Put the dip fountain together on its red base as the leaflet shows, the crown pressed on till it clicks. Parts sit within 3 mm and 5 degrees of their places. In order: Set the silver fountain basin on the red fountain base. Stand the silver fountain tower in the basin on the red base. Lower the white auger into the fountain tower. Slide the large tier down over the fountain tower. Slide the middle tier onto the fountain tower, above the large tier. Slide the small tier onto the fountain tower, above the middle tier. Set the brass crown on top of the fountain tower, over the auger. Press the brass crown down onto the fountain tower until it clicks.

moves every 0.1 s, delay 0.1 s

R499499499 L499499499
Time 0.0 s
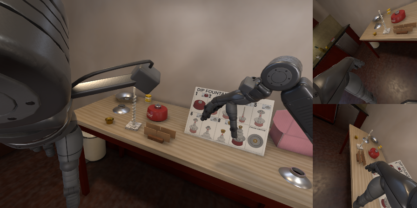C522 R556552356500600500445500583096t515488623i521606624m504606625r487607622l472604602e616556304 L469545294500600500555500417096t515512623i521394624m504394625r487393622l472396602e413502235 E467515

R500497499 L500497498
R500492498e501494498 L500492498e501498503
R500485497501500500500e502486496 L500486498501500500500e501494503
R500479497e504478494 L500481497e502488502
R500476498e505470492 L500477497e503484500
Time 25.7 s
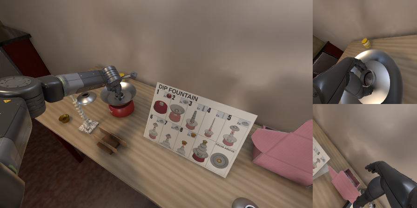C544 R633548309500600500518500598096t515488623i521606624m504606625r487607622l472604602e637532214 L444630406499600500538500407050t516486624i524420625m506421625r490457556l478458551e411558320 E511545

Lt501470493
L499500500
L499504500500500501500
L499507499
L499509499
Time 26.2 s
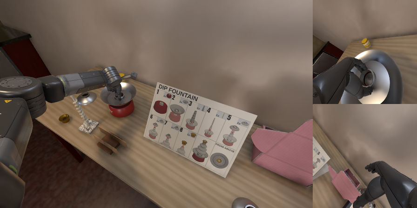C544 R633548309500600500518500598096t515488623i521606624m504606625r487607622l472604602e637531214 L444632407498600500538501407050t514486624i524420625m506421625r490457556l478458551e412559320 E511545

L499509499
L500510499
L500507499
L499503499
hold
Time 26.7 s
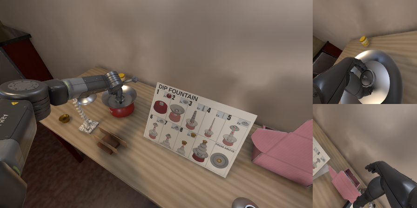C544 R633548309500600500518500598096t515488623i521606624m504606625r487607622l472604602e637531214 L444637406498600500538501407050t514486624i524420625m506421625r490457556l478458551e413562321 E511545

hold
hold
Lt502485498i499509499m500507499
L499497499t500499500i500501500m500501500
Lt500501500i500499500m500499500
Lt500501500i500498500m500498500
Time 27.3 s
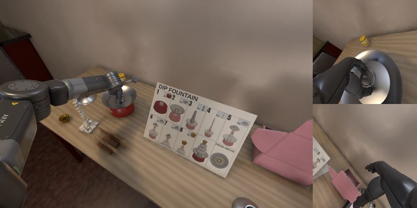C544 R633548309500600500518500598096t515488623i521606624m504606625r487607622l472604602e637531214 L444637406498600500538501407053t514488624i524419625m506420626r490457556l478458551e413562321 E511545

Lt500501500i500498500m500498500
Lt500502500i500497500m500497500
Lt500508500i500492500m500492500r500501502l500501503
Lr500502506
Lt501506500i500495500r500501505l501502506
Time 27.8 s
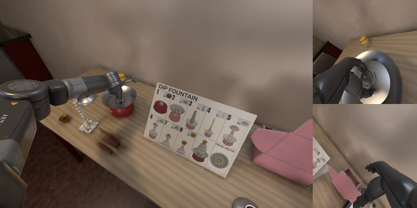C544 R633548309500600500518500598096t515488623i521606624m504606625r487607622l472604602e637531214 L444637407498600500538501407067t514494625i524412626m506413626r490458558l478459553e413562321 E511545

Lt501502500i500499500r500501503l500501504
Rr500499500 Lt501500500r500500502l500500503
Ri501500500m501500500r500480501l501492504 Lr500500502l500500502
Ri502500500m502500500r501448487l503463506 Lr500500502
Rr502437457l507439486 Lr500500502
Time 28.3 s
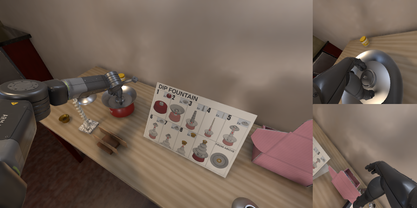C544 R633548309500600500518500598096t515488623i522605624m505606625r488584622l473593607e637531214 L444637407498600500538501407070t515496624i524411626m506411626r490459563l478460558e413562321 E511545

Ri502500500r502456447l507444457 Lr500500502l501500501
Rr502484459l505472452
Rr501498486l501496471 Ll500500501
Rr500500498l500501493 Lr500501501
R501499498t500502501i500494501m500497500r500500497l500500497 L499497499l500501501
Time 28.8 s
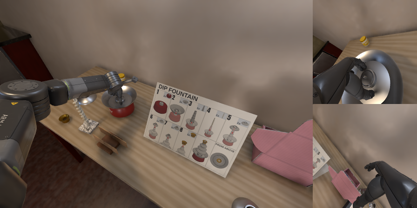C544 R633548309500600500518500598096t515488623i524605624m506606625r490539570l479539562e637531214 L444637407498600500538501407070t515496624i524411626m506411626r490459565l478460559e413562321 E511545

R510504494t500508501i500489501m500492500r500501496l500500498 L499486499
R522510490500501500500t500511501i500486501m500488500 L499473499
R532515488500502500500t500512501i500488500m500488500e509565522 L500465499
R539519488500502500500t500512500i500489500m500488500e505568528 L499461498
R544524490500503500500t500512500i500489500m500488500 L494455496
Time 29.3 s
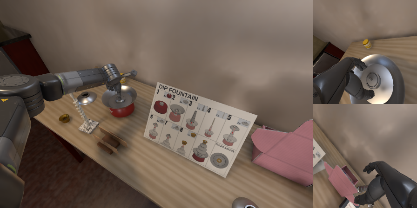C544 R646554305499600501519499598073t515502625i524588626m506592625r490540566l479539560e639554221 L443624406498600500538501407070t515496624i524411626m506411626r490460566l479461560e410555320 E511545

R546525492499503499500t500512500i500495500m500488500 L489449493
R546524496499503499500t500505500i500496500m501495500 L484446489
R545522500t500504500i500497500m501495500 L482446486
R545524505500502499500t500503500m500497500e501498505 L480446485
R545524509500503499500t500504500e501496509 L480448485
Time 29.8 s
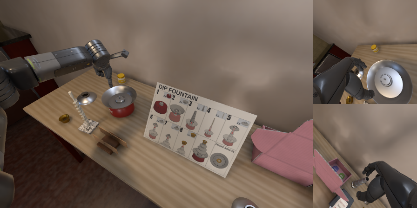C544 R670567305499600500524500597052t515513624i524579626m507580625r490540566l479539560e639563225 L436597401498600501538501407070t515496624i524411626m506411626r490460566l479461560e399544314 E511545

R543525515500503499500t500510499i500495499m500495499r500500499l500500499e500500519 L479449485
R541525519501503499500t500501500i500499500m500499500r500499500l500500499 L479449485
R538527525501503499500r500500501l501500500 L478449485
R534528528500503499500r500500501l500500501 L478449484
R527531529500503498500m500501500 L477449484
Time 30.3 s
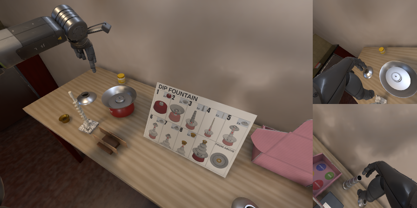C544 R690582316498600500528500596047t515516624i524578626m506578625r490540566l479539560e637564242 L426570393498600501538501407070t515496624i524411626m506411626r490460566l479461560e391536305 E511545

R521534527 L476450483
R513534517 L479456485
R506531507500501499500 L483464487
R502519500 L490479492
L495491496
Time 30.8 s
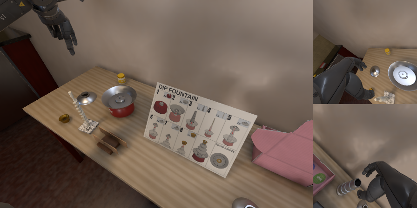C544 R696598324500600500530501595048t515515624i524578626m506578625r490540567l478539560e634566252 L417550386498600500538501407070t515496624i524411626m506411626r490460566l479461560e388530300 E511545

hold
R499498500
hold
hold
hold
R498497498 L499499498
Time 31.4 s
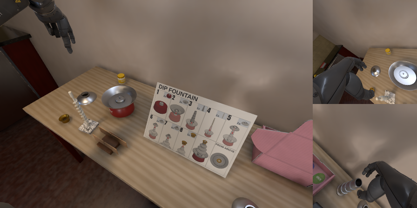C544 R697598324500600500530500595048t515515624i524578626m506578625r490540567l478539560e634566252 L417550386498600500538501407070t515496624i524411626m506411626r490460566l479461560e388530300 E511545

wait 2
R499498499
R499498499
hold
R498500499t500504500i500496500m500496500
R497506500t500505500i500495500m500495500
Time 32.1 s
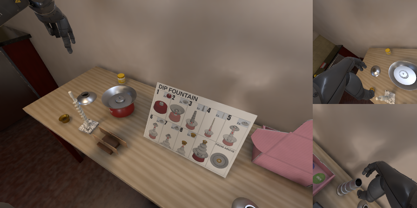C544 R696597324500600500530500595048t515515624i524578626m506578625r490540567l478539560e634567252 L417550386498600500538501407070t515496624i524411626m506411626r490460566l479461560e388530300 E511545

R496511501t500505500m500495500
R497514501t500509499i500496499m500496499r500500499l501500499
R498514500501500500500t499500500i500499500m500499500
R498515500t499500500
R499513499t500498500
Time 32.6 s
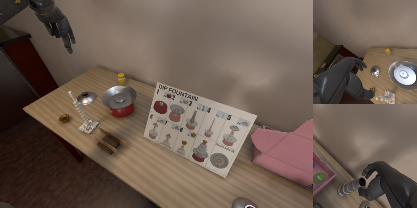C544 R695604325500600500530500595035t515522624i524572625m506572625r490540566l479539559e634570250 L417550386498600500538501407070t515496624i524411626m506411626r490460566l479461560e388530300 E511545

R499507499
hold
R499498499
hold
Rt500501500i500498500m500499500
R499499499t500506500i500493500m500493500
R499500499t500511500i500488500m500488500
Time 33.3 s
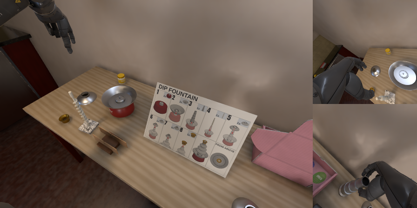C544 R695607325500600500530500595035t515522624i524572626m506572625r490540566l479539559e634571250 L417550386498600500538501407070t515496624i524411626m506411626r490460566l479461560e388530300 E511545

R499500499499500499500t500503500i500497500m500497500
Rt501509498i499497499m500499499r500500499
R499500499500500500500t502520494i498493497m500495496r500500497l500500498
Rt503527491i498487496m499489495
Ri498487495r500500497l501500497
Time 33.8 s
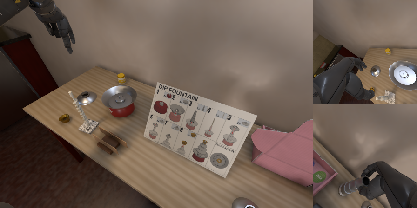C544 R695608325500600500531500595025t515527624i524567626m506568625r490540564l479539558e634572250 L417550386498600500538501407070t515496624i524411626m506411626r490460566l479461560e388530300 E511545

Rt503526491i498484495m500487495r500500497
Rl501501498
Rr500500497l500500498
Ri498485496l500500498
Rm499488496r500500497l500500498
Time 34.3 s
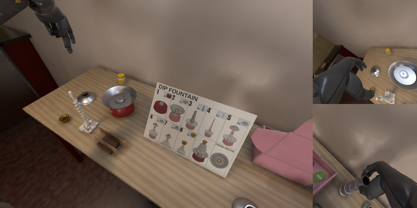C544 R695608325500600500530500595024t515527624i524566625m506567624r490540561l479540555e634572250 L417550386498600500538501407070t515496624i524411626m506411626r490460566l479461560e388530300 E511545

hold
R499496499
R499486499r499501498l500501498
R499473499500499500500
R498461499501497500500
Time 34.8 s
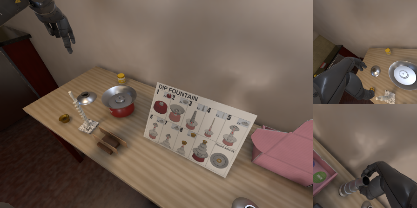C544 R695605325500600500530500595024t515527624i524566626m506567625r490540557l479540552e634569251 L417550386498600500538501407070t515496624i524411626m506411626r490460566l479461560e388530300 E511545

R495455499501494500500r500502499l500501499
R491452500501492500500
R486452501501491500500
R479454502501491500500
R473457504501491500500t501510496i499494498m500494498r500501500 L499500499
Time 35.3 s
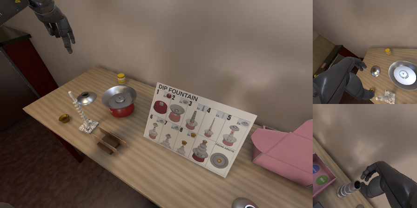C544 R691582325500600502518498598000t517547618i523556623m505556621r490542556l478541551e635560254 L417550386498600500538501407070t515496624i524411626m506411626r490460566l479461560e388530300 E511545

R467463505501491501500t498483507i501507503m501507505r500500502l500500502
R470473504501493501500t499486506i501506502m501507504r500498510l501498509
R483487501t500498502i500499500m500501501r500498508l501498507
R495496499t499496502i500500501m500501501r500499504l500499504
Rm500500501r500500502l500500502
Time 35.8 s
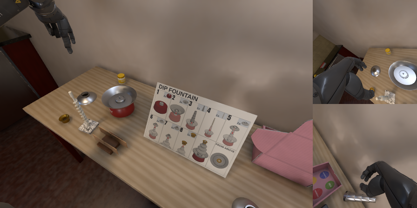C544 R679569327499600503508497600005t516538623i523559624m506559624r490540564l479539558e635560254 L417551386498600500538501407070t515496624i524411626m506411626r490460566l479461560e388530300 E511545

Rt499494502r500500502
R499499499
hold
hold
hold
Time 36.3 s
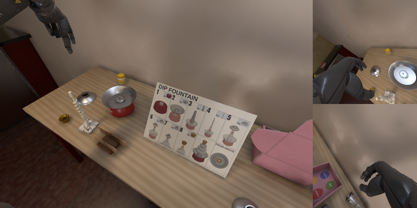C544 R679569327499600503508497600012t515533625i523560626m506560625r490540566l479539559e635560254 L417550386498600500538501407070t515496624i524411626m506411626r490460566l479461560e388530300 E511545

hold
R494492497503502501500t500499500i500501500m500501500
R487485495506505503500t500494500i500507500m500506500
R479480492508507504500t500488500i500512500m500512500
R473480491510508505500t500484500i500516500m500516500
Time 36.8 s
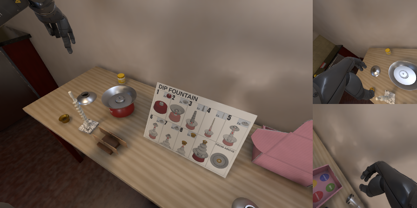C544 R676565326496600508512492599018t515531625i523563626m506563625r490540566l479539559e636563248 L417550386498600500538501407070t515496624i524411626m506411626r490460566l479461560e388530300 E511545

R468480490511509506500t500482500i500518500m500518500
R467482490511509507500t500486500m500513500
R472485491509507506500
R479488493507506505500
R488493496
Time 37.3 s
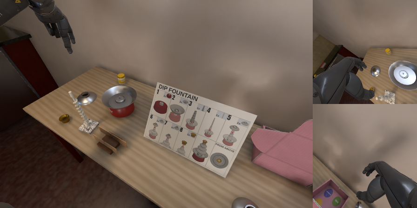C544 R661556323489596527528477593059t515510625i523583626m506584625r490540566l479539559e637570236 L417550386498600500538501407070t515496624i524411626m506411626r490460566l479461560e388530300 E511545

R495497499
hold
hold
hold
hold
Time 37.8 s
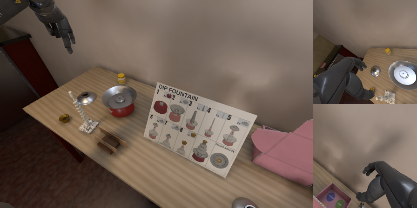C544 R659555322488595529530476592060t515509625i523584626m506584625r490540566l479539559e637570236 L417550386498600500538501407070t515496624i524411626m506411626r490460566l479461560e388530300 E511545

R499499499
R499500500
hold
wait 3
B496498501
B489493503
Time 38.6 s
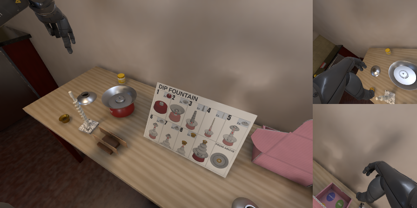C544 R659556322488595529530476592060t515509625i523584626m506584625r490540566l479539559e637570235 L417550386498600500538501407070t515496624i524411626m506411626r490460566l479461560e388530299 E511545

B481488505
R501498494501500500500 B473484507
B466480509
B460476511
R501500498 B455472513
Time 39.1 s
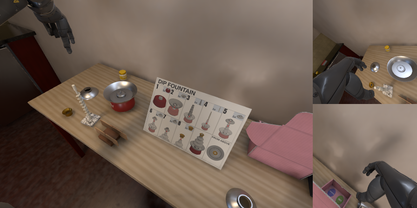C544 R659555322488595529530476592060t515509625i523584626m506584625r490540566l479539559e638571233 L417550385498600500538501407070t515496624i524411626m506411626r490460566l479461560e389530296 E511545

B450470514
B446467515
B443465516
B442464516
B442465516
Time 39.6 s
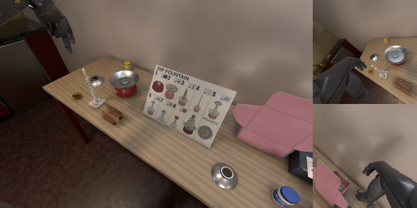C544 R659556322488595529530476592060t515509625i523584626m506584625r490540566l479539559e638571233 L417550386498600500538501407070t515496624i524411626m506411626r490460566l479461560e389530296 E511545

B442465516
B444466516
B447468515
B451470514
B455472512
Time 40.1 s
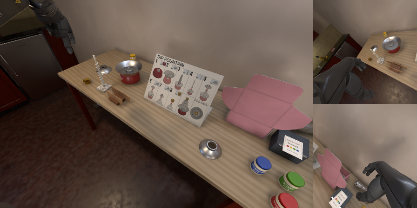C544 R659556322488595529530476592060t515509625i523584626m506584625r490540566l479539559e638571235 L417550386498600500538501407070t515496624i524411626m506411626r490460566l479461560e389530297 E511545

B460476511
B467480509
B473484507
B481488505
B489493504
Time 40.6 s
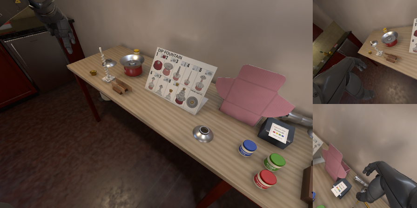C544 R659556323488595529530475592060t515509625i523584626m506584625r490540566l479539559e637571237 L417550386498600501538501407070t515496624i524411626m506411626r490460566l479461560e388531300 E511545

B496497502
B499496501
B500489502
B500481504
B500473506
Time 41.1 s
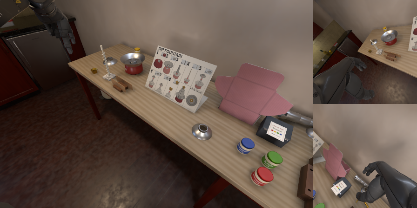C544 R660555322488595529530476592060t515509625i523584626m506584625r490540566l479539559e638571235 L417551386499600500538500407070t515496624i524411626m506411626r490460566l479461560e390530299 E511545

B499466508
B499460510
B500455511
B500450512
B500447513
